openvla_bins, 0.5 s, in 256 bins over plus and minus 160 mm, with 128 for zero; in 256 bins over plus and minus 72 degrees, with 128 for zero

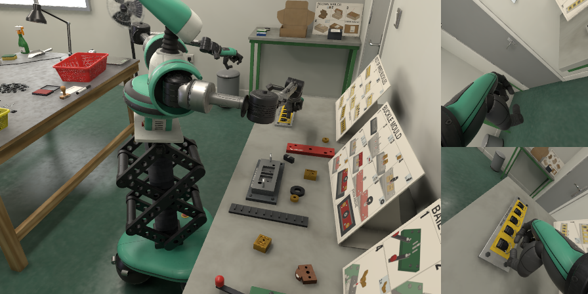R 311 -137 1591, 1 85 52, 25 -51 82, 5, tips 18 33 106, 18 61 108, 7 44 74, -10 40 64, -21 39 58. L 80 -444 1923, 31 61 73, -88 47 -1, 14, tips 17 -27 106, 17 -67 108, 6 -44 74, -10 -40 66, -21 -39 60. Base. Camera 731, -1 -86 -51

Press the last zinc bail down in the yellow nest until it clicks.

125 115 117 129 131 128 88 125 111 134 125 146 134 128 128 128 128 128 128 128 128 128 128 128 128 128 128 128 37 128 128 128 128 128 128 128 128 128 128 128 128 128 128 128 128 128 128
